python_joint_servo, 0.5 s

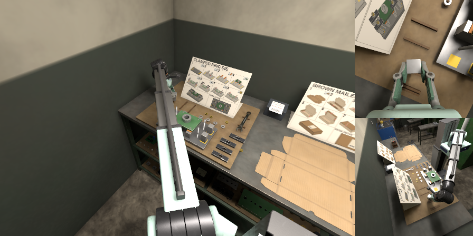R joints 47 91 209 201 -23 -99 -74, 563 -670 99, -37 -17 -91, -42 91 0, 29. Torso joints 658. Base. Camera 2 102 792, 41 -59 -70, -83 -56 0
arm.servo_j([0.812, 1.592, 0.209, 0.201, -0.406, -1.723, -1.287])
arm.gripper.move(0.029)
torso.move(0.658)
base.move(0.000, 0.000, 0.000)

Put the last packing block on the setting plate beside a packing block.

arm.servo_j([0.772, 1.587, 0.174, 0.166, -0.386, -1.930, -0.884])
arm.gripper.move(0.019)
